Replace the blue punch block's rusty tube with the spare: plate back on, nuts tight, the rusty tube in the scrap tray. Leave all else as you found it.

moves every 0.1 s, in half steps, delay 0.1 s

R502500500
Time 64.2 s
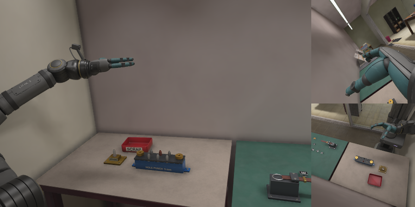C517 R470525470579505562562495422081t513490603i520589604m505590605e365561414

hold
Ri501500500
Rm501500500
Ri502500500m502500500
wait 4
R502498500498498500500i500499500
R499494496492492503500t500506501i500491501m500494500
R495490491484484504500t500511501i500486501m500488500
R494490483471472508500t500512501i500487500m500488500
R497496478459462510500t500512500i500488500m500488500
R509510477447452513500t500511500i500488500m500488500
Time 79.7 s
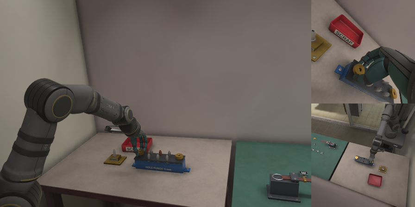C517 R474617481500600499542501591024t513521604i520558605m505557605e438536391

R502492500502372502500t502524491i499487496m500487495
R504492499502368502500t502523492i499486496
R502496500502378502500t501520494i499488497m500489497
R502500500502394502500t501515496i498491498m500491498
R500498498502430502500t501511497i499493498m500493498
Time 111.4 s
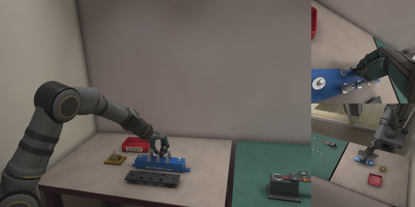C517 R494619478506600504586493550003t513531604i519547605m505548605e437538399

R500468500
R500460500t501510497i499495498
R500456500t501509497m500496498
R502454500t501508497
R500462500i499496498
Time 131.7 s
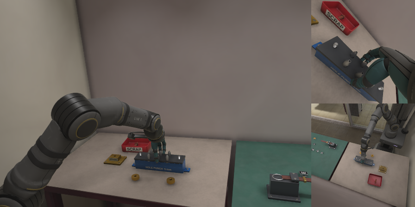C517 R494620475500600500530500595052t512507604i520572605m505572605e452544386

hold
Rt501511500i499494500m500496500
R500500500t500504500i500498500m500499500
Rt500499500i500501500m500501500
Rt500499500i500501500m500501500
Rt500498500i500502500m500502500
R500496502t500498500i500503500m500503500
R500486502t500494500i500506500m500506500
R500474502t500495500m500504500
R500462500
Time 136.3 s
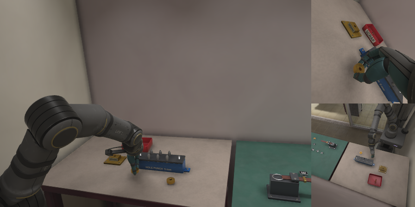C517 R471622460500600500496500600022t513523605i520558605m506557606e448542368

R517448595500442500500t500507498i499497499m500496498
R517470591500444500500t500506499i499498500m500497499
R514492571500452500500t500505499
R509506551500462500500t500507498i500497499
R506508527500478500500
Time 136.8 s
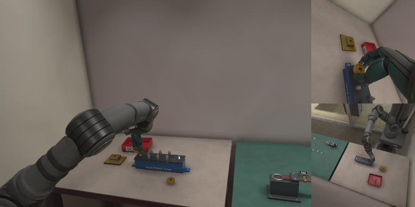C517 R474612477500600500456500590024t513522605i520559606m505558605e461554383

Rt500506499i500498499
Rt500508498i500496499m500495498
Rt501512497i499494499m500494498
Rt501513497m500493498
R500500500
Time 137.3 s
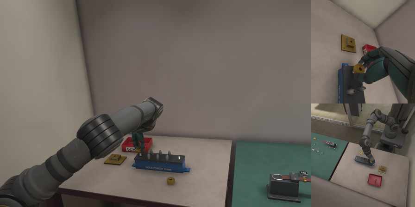C517 R475613481500600500447500585023t513522604i520558605m505557605e464558388

R500506500m500494498
R500510502t500511497
R500512502t500509498i500496499m500495498
R500510500t500508498
R502510500t500507498m500496499
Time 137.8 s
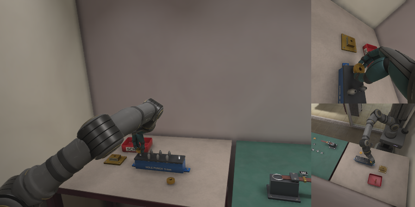C517 R475615481500600500447500585023t513523605i520558605m505557605e464559388

R502508500i499497499
R500508500
R500508500500504500500t500509498i499496499m500495498
R500506500500530500500t500512497i499495499m500494498
R500502500500562500500t501513497i500494499m500493498
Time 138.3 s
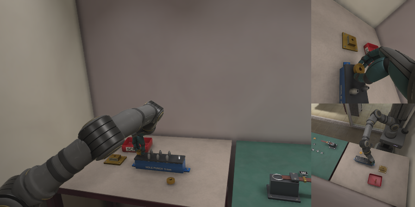C517 R475617481500600500447500585023t513522604i520558605m506557605e464559388

R498500500500596498500
R498502500500618498500
R498502500500618500500t501512497m499495498
R500500500502604500500t501511497i499497499
R500498502502568500500t502510498m500496499
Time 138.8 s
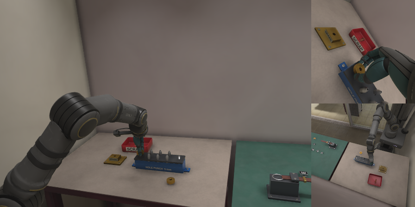C517 R475617481500600499509501600023t512522604i520557605m506557605e449542387

Rt502509498
R500498502500512500500t502511498
Rt502512497
Rt501511497
hold
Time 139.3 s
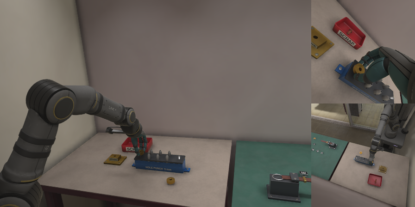C517 R475617481500600500539500592023t512522605i520558605m506557605e437536392

R500500502t501508499i500498500m500497499
R503500506t500503500i500499500m500499500
R503500510t500499500i500501500m500501500
R506500513m500502500
R504500516500496500500t501500499i500503500m500503500
R495500521500486500500t501501499i500503500m500503500
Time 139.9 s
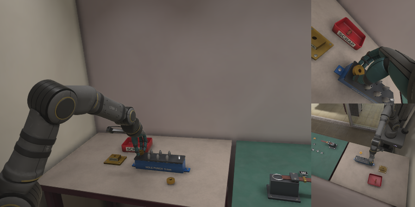C517 R475617482500600500539500592030t512516605i520558605m506558605e438536392

R484502527500472500500t501499499i500505500m500505500
R481502535500462500500
R487502538500458500500t502505500i500502501e559538500
R499500538502458500500t501507500
R511500533502458500500t499509500
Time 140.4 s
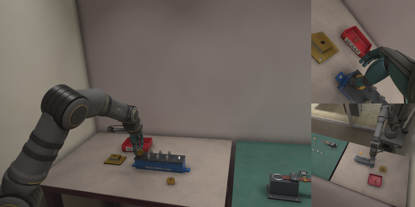C517 R472617488500600499518501598041t515510605i520564605m506563605e444540393

R521500521502458500500t496508499
R525502509500456500500
R525502492500456500500t495502500
R522502481500456502500t495499500
R512502470500458502500t496497500
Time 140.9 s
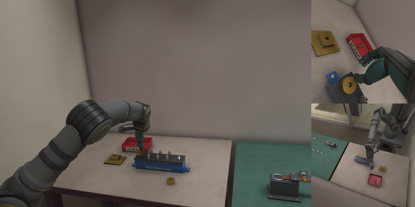C517 R475617491500600500490500600030t514521604i520563606m506564605e457551393

R501502464500458502500t498494501
R489500461500458500500t500493501
R479500465500460500500t502493501
R481500476500472500500t504494501
R486500490t506497500
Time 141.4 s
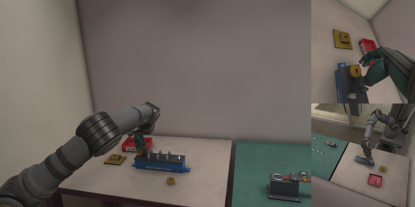C517 R475617484500600500458500591037t508514604i520563606m506564605e463557389

R496500499500496500500
Rt504501500
Rt503502500
Rt503503500
Rt503504500
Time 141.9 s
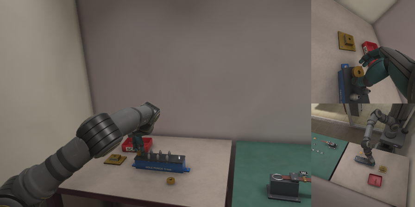C517 R474617483500600500454500589040t513511605i520563606m506564605e463558388

Rt502505500
hold
Rt501505500
R496498501t501506500
R484500500
R474500504t500507499
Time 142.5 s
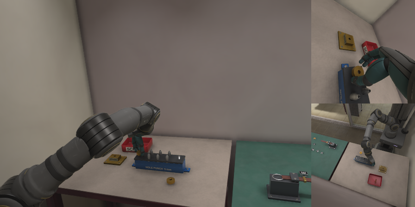C517 R474617483500600500454500589039t514512605i520563606m506564605e463558388

R467500513
R471500522t500508499
R478500533t499509499
R493500537t497509499
R507500537t495506499
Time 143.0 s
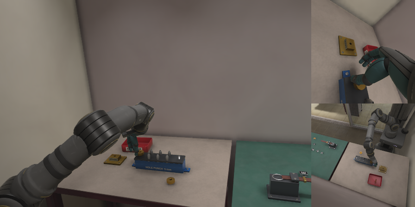C517 R468617485500600500455500589036t517515605i520563606m506564605e462556389

R520500529t495502499
R529502518t495499500
R531502504t497497500
R531502490t498495501
R527500478t499494501
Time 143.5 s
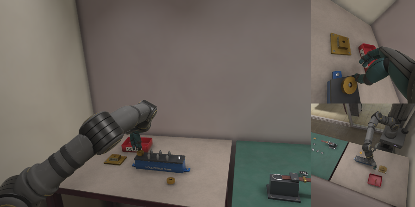C517 R472618491500600500454500589030t512521603i520563606m506564605e463560395

R520500469t500493501
R507500465t502492501
R493500467t503493501e503492465
R486500472t505494501
hold
